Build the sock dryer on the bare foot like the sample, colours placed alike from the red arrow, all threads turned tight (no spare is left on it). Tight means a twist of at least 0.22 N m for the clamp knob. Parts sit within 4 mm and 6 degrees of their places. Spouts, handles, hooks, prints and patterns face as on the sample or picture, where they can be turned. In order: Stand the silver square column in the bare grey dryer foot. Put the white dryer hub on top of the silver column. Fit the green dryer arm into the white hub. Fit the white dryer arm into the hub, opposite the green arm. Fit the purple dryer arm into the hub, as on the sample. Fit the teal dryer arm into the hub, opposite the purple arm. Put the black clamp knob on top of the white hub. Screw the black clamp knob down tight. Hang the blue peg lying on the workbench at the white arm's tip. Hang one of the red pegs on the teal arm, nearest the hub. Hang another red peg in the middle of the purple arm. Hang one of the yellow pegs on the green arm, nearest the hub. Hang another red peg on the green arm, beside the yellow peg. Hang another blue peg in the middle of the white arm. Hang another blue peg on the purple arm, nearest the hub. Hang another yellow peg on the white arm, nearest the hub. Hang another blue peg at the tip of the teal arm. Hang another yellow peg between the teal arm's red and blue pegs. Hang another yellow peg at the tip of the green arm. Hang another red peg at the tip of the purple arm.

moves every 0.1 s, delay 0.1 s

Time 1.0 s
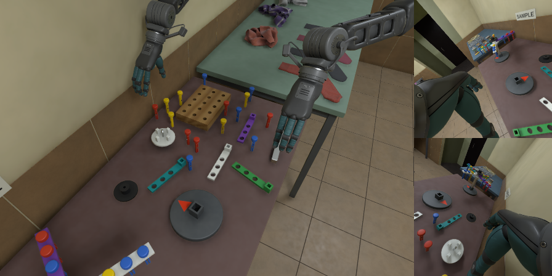C547 R459635437500600501454500411096t515488623i521606624m504606625r487607622e503562539 L558621369500600501546499589096t515512623i521394624m504394625r487393622e647563436

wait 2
Li501500500r500511501
Li502500500m501500500r500542494
Li502500500m502500500r502563467
Lr503550448
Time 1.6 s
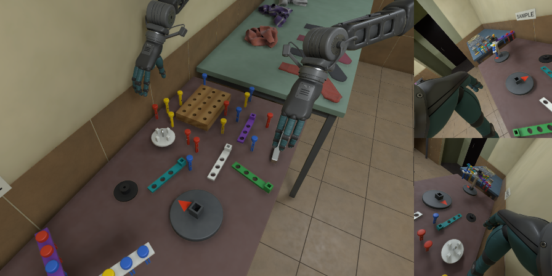C547 R459635437500600501454500411096t515488623i521606624m504606625r487607622e503562539 L558621369500600501546499589096t515512623i523395624m505394625r488439613e647563436

Lr502522457
Lr501502478
Lr500500492
Rt500501500i500499500m500499500r500499500 Lr500500496
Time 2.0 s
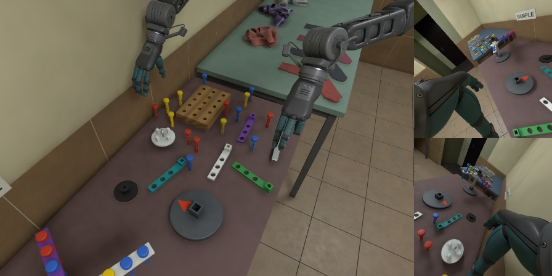C547 R459635437500600501454500411096t515488623i521606624m504606625r487607622e503562539 L558621369500600501546499589096t515512623i523394624m506394625r490460568e647563436

R505496502500503500500t500512501i500488501m500488500r500488500 L501493502500502500500r500500498
R513490506500507500500t500512501i500486501 L503483505500505500500
R523484511500512500500t500514501i500487500m500488500r500489500 L507476511500510500500
R530479515500516500500t500512500i500490500m500488500r500488500 L510477519500515500500
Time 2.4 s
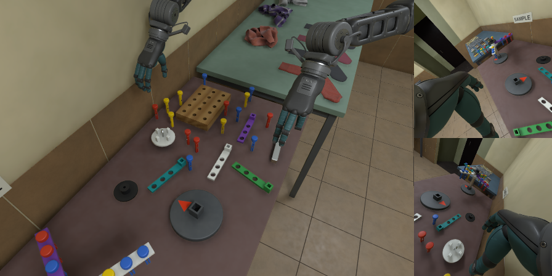C547 R463631439500600500447500415077t515501624i521591625m504594625r487594622e510563541 L559615371500600500552500586096t515512623i523394624m506394625r490460566e651562435

R534474517500519500500t500506500i500498500m500498500r500493500e545502515 L511482525500519500500
R535473518501520500500t501518499i500490500m500495499r500494500e531497520 L511486529500520500500
R535472518501519500500t500505500i500497500m500498500e517493522 L511489532500520500500
R535473518500519500500t501516499i500490500m500493500e509492522 L511492535501520500500
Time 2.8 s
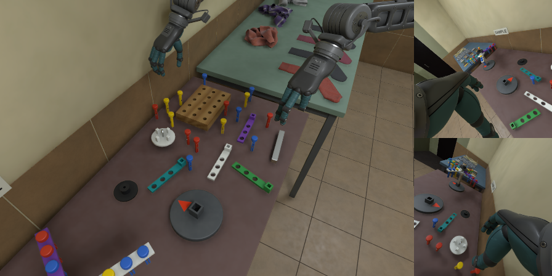C547 R477620446500600501426500432053t515516624i521582625m504587625r488586622e524563549 L563609382500600500573500569096t515512623i523394624m506394625r490460566e664558434

R536473518500520500500t500493500i500502500m500498500e511493518 L513494536501520500500
R535473517500520500500i500503500m500499500e512495514 L513498537501520500500
R536473516500519499500t499490500e510495510 L514501536500520500500
R535473517500519499500e509496508 L514504535500520500500
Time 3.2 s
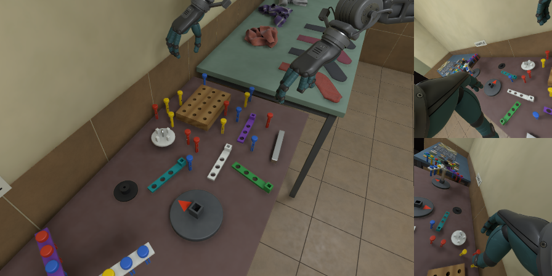C547 R492609454500600500411500455058t515511624i521583625m504584625r488585622e528560555 L568607397500600500589500546096t515512623i523394624m506394625r490460566e676552433

R535473517500519500500e507497505 L514507533500520500500
R536474517500520500500e504499502 L514510531501520500500
R531477515501517500500e504500499 L511514528501521500500
R524482511501513499500e503501497 L509517524501520500500
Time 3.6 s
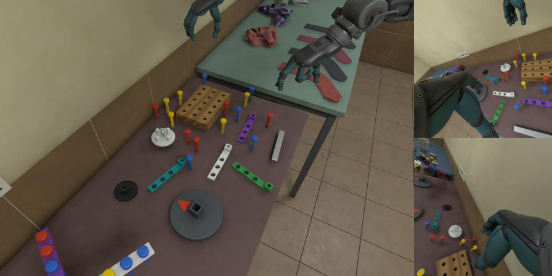C547 R505599461499600499402499480059t515509624i521584625m504584625r488585622e531559557 L573611410500600500598500519096t515512623i523394624m506394625r490460566e683546431

R515489506501508499500e501502497 L507520518500517500500
R507495503 L504521513500512500500
L502517507500507500500
hold
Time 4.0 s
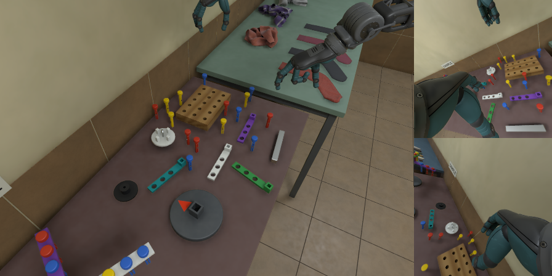C547 R509596463500600500401500487059t515509624i521584625m504584625r488585622e531559556 L575619416500600500600500501096t515512623i523394624m506394625r490460566e683545429

L500502500
L500500500
hold
hold
R500504500e500504500 L500503500e500503499
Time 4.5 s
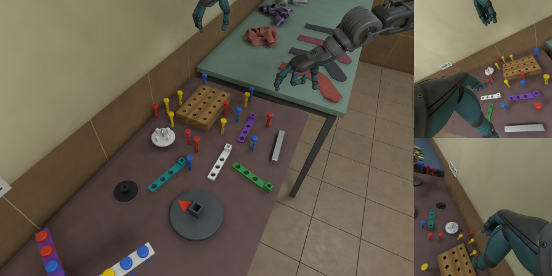C547 R509596462500600500401500487059t515509624i521584625m504584625r488585622e531559556 L575619416500600500600500501096t515512623i523394624m506394625r490460566e683545429

R500510500e500509500 L500509500e500509499
R500516500e500517500 L500517500e500516499
R500521500e500521500 L500522500e499521500
R500527500e500522501 L500527500e499524501
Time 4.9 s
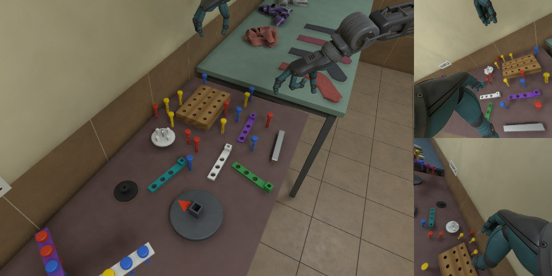C547 R509602462500600500401500487059t515509624i521584625m504584625r488585622e531565556 L575625416500600500600500501096t515512623i523394624m506394625r490460566e683550428

R500527500e500522501 L500526500e499524501
R500526500e500522501 L500526500e499523500
R500522500e500522500 L500522500e500522500
R500521500e500522500 L500521500e500522500
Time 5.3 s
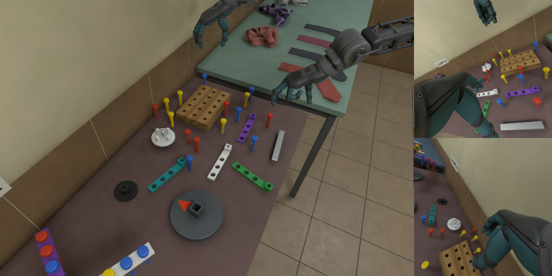C547 R509612462500600500401500487059t515509624i521584625m504584625r488585622e531574557 L575636415500600500600500501096t515512623i523394624m506394625r490460566e683560429

R500521500e500522500 L500521500e500522500
R500522500e500522501 L500523500e500522500
R500521500e500522500 L500521500e500522500
R500522500e500522501 L500522500e500522500
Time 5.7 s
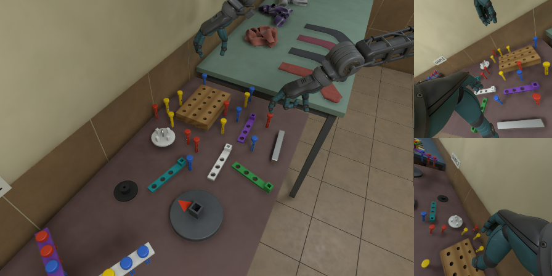C547 R509621462500600500401500487059t515509624i521584625m504584625r488585622e531583557 L575644416500600500600500501096t515512623i523394624m506394625r490460566e683569429

R500522500e500522500 L500522500e500522500
R500521500e500522500 L500521500e500522500
R500522500e500522500 L500521500e500522500
R500522500e500522500 L500522500e500522500
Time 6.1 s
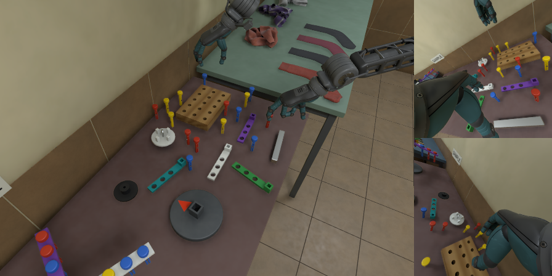C547 R509630462500600500401500487059t515509624i521584625m504584625r488585622e531592557 L575653416500600500600500501096t515512623i523394624m506394625r490460566e683578429

R500522500e500522500 L500522500e500522500
R500518500e500522500 L500518500e500521499
R500513500e500521499 L500513500e502519499
R500507500 L500507500
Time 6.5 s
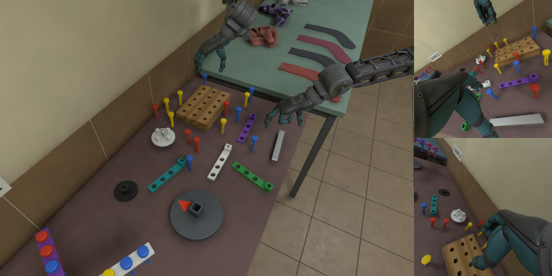C547 R509637462500600500401500487059t515509624i521584625m504584625r488585622e531600556 L575661416500600500600500501096t515512623i523394624m506394625r490460566e683586428

L500502500
hold
hold
R500500500
hold
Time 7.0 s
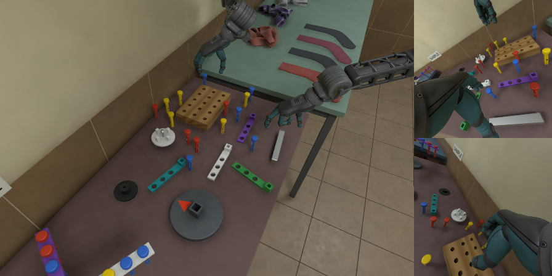C547 R509638462500600500401500487059t515509624i521584625m504584625r488585622e531601556 L575661416500600500600500501096t515512623i523394624m506394625r490460566e683587428

L501497501500501500500
L502489503499501500500
L505484510497503500500t500491501i500512501m500509500
L510490521494507500500t500488501i500515501m500512500
L515505528491510501500t500486501i501513500m500512500
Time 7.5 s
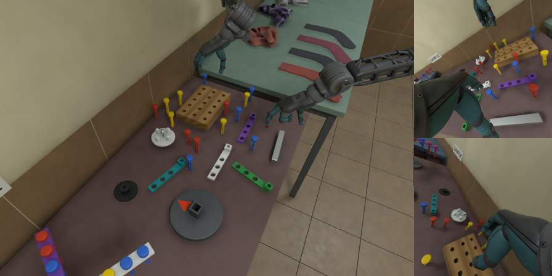C547 R509638462500600500401500487059t515509624i521584625m504584625r488585622e531601556 L576657418500600498600500498091t515507624i523402626m506399625r490460566e686584429

L515523525489512501500t500488500i501511500m500512500
L512537516488513502500t500488500i500512500m500512500
L506546507488513502500t500488500i500512500m500512500
L502549503488512503500t500488500i500511500m500512500
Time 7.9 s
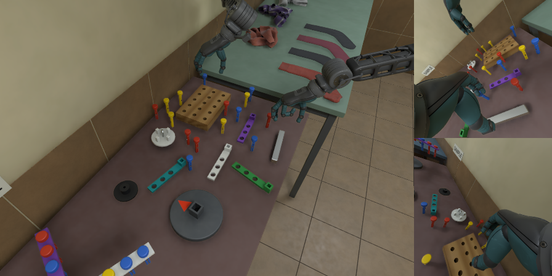C547 R509638462500600500401500487059t515509624i521584625m504584625r488585622e531601556 L582667426497598483598500481059t515491624i524419625m506415625r490460566e688585433

L499549501489512503500t500490500i500505500m500510500
L499544500491510503500t500498500i500504500m500505500
L499534498494506502500t500498500m500503500
L500522499497503501500t500497499i500503499m500502499
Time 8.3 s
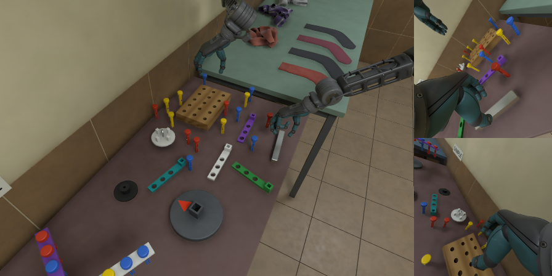C547 R509638462500600500401500487059t515509624i521584625m504584625r488585622e531601556 L581685426489595470594500466040t515482625i524427625m506426625r490460566e683591435

L500511500t500498500i499500500m500501500
Lt500495500i500502500m500503500r500500499
Lt500500501i500499500m501500500r501500500
L500500500r500500501
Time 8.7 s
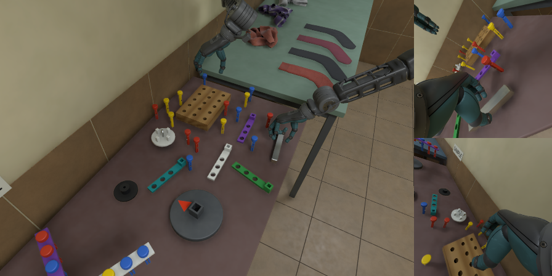C547 R509638462500600500401500487059t515509624i521584625m504584625r488585622e531601556 L581689425489594468594500465034t515478624i524429625m506428625r490460566e681592435

Lt500502500m500499500r500500501
hold
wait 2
L499505499
L498511498
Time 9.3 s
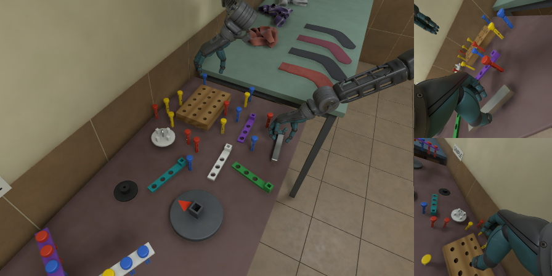C547 R509638462500600500401500487059t515509624i521584625m504584625r488585622e531601556 L581690425489594469594500465037t515480625i524427625m506427625r490460567e681592435

L498515499
L499515500
L500510500
hold
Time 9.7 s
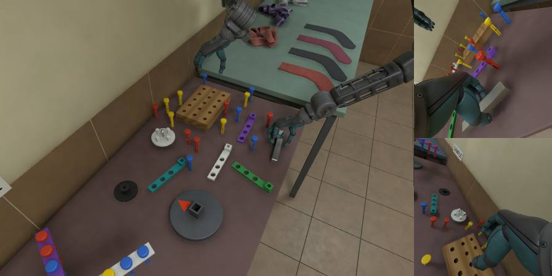C547 R509638462500600500401500487059t515509624i521584625m504584625r488585622e531601556 L581695425489594469594500465037t515480625i524427625m506427625r490460567e678594435

hold
Lt500493500i500504501m500506500
Lt500487500i500510500m500512500
Lt500488500i500511500m500512500
Lt500497499i500502499m500501499r500500499
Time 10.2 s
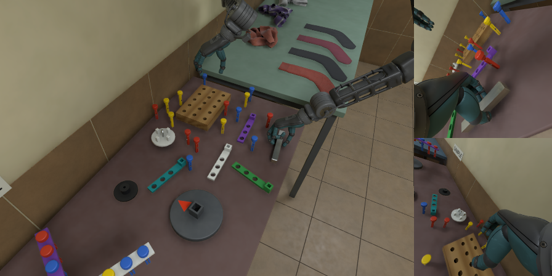C547 R509638462500600500401500487059t515509624i521584625m504584625r488585622e531601556 L581695425489594469594500465021t515471625i524434625m506436625r490460567e678594435

Lt501494497i500501499m500501498r500500498
Lt501488496i499503499m500504498r500500497
Lt501486496i499507499m500507498r500500497
Li499507498r500500497
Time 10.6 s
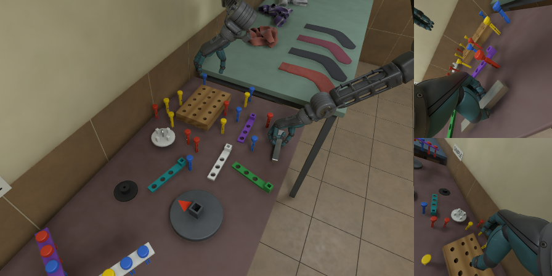C547 R509638462500600500401500487059t515509624i521584625m504584625r488585622e531601556 L581695425489594469594500465018t515468623i524435625m506436625r490460564e678594435

Lt501487496i499508498m500508497r500500497
Lt501486496i499508498r500500497
Lr500500497
hold
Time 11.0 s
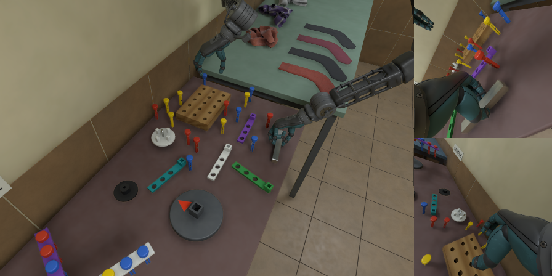C547 R509638462500600500401500487059t515509624i521584625m504584625r488585622e531601556 L581695425489594469594500465017t515468624i523436625m507436625r490460560e678594435

L500494499500499500500m499508497r500499497
L500484498500496500500
L500475496500492500500
L500471493500487500500r500499499
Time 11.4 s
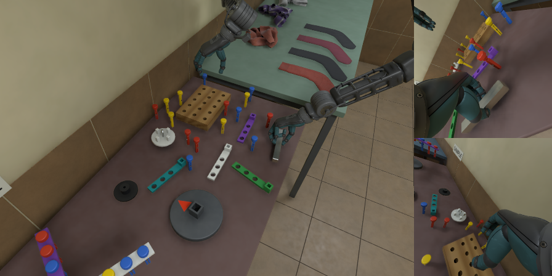C547 R509638462500600500401500487059t515509624i521584625m504584625r488585622e531601556 L581691424490594468595500468017t515468624i523436625m506437625r490459557e681593438

L501471488500483500500
L502472485500481500500
L504473480500481500500r499499499
L506472475499481500500
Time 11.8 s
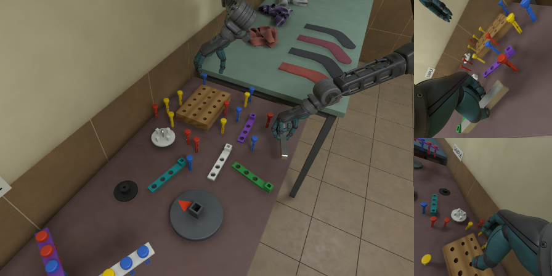C547 R509638462500600500401500487059t515509624i521584625m504584625r488585622e531601556 L581680420497594467600500491017t515468624i523436625m506437625r490458556e685594449

L508472469499481500500
L508474466499482500500
L508479463500482500500
L507486463500482500500
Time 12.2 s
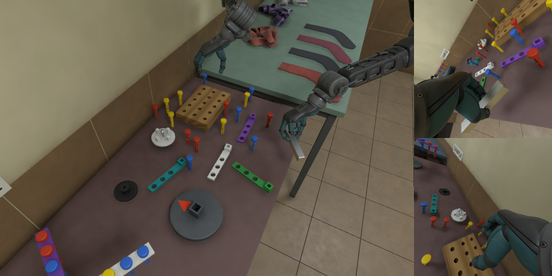C547 R509638462500600500401500487059t515509624i521584625m504584625r488585622e531601556 L585669407506594467599500516017t515468624i523436625m506437625r489457555e686594454

L506494466500481500500
L505502471500481500500
L505508475499482500500
L506513479499482499500
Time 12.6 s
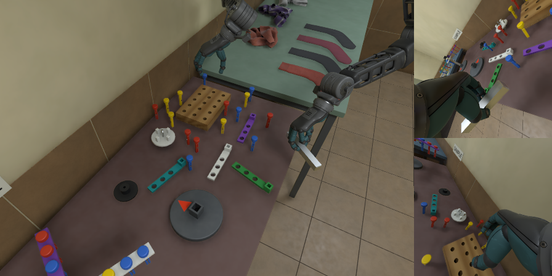C547 R509638462500600500401500487059t515509624i521584625m504584625r488585622e531601556 L588668394514594470591500541017t515468624i523436625m506437625r489457555e679599459

L506516484500485499500
L504518489500489500500
L503515493499494500500
hold
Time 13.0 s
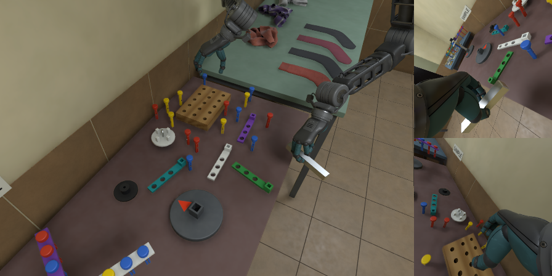C547 R509638462500600500401500487059t515509624i521584625m504584625r488585622e531601556 L590674388520594473582499558017t515468624i523436625m506437625r489457555e672603464

L500502500
L500500500500500500500
hold
B500500499
B502500493
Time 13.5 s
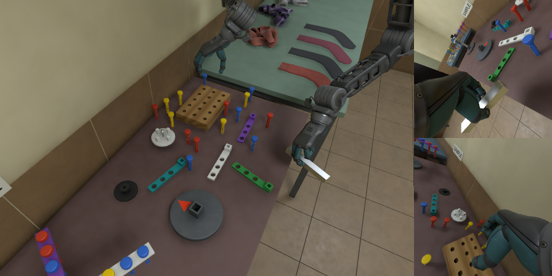C547 R509638462500600500401500487059t515509624i521584625m504584625r488585622e531601556 L590675388520594473581499558017t515468624i523436625m506437625r489457555e671603464

B506500481
B511500467
Lt500486496i499508497m500507497 B515500453
B519501441
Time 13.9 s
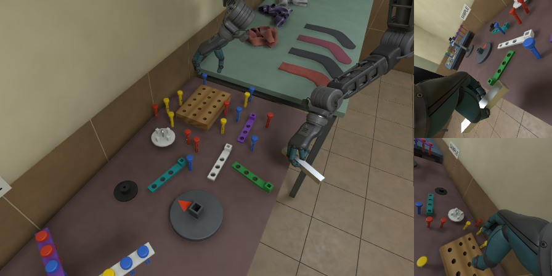C547 R505638465500600500400500493059t515509624i521584625m504584625r488585622e534601558 L582675386518594472585499553017t515469624i523436625m506437625r489457555e666603454

B522502431
B524503425
B525504421
B525506419
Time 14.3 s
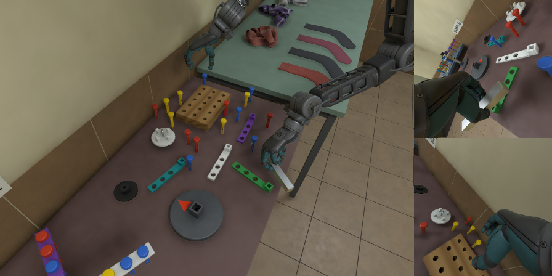C547 R496638473500600500401500512059t515509624i521584625m504584625r488585622e543601559 L556675381513594469593499536017t514469624i523437624m507437625r489457555e651603430

B524507420
B523508424
B520509431
B517508440
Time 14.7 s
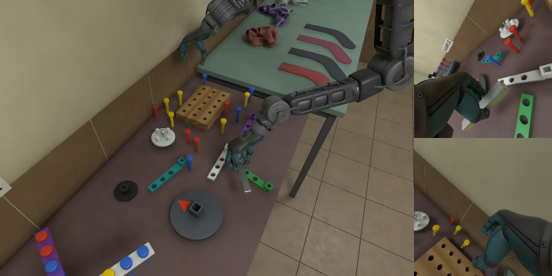C547 R490638484500600500406500534059t515509624i521584625m504584625r488585622e554601556 L528675380506594467599499515017t514469624i523437624m507437625r489457555e633603408

B513507452
B509506465
B505504479
hold
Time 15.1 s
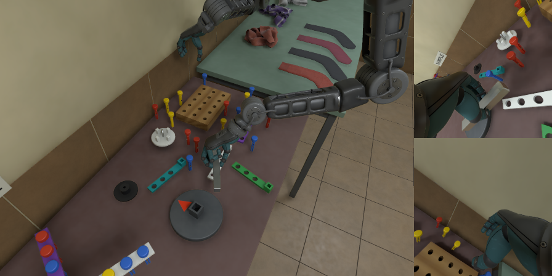C547 R489638489500600500411500545059t515509624i521584625m504584625r488585622e560601554 L514675382501594466600499502017t514469624i523437624m507437625r489457555e623603398

hold
Lt502485495
hold
hold
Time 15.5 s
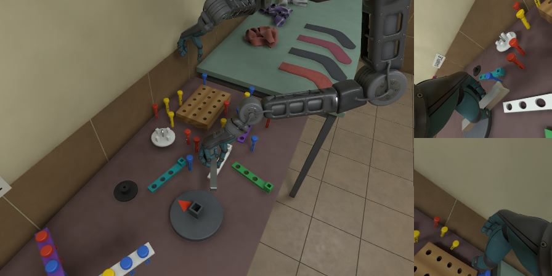C547 R489638490500600500411500546059t515509624i521584625m504584625r488585622e560601554 L513675382501594466600499501017t514469624i523437624m507437625r489457555e623603398

hold
hold
L500489497503498500500
L499479495507496500500
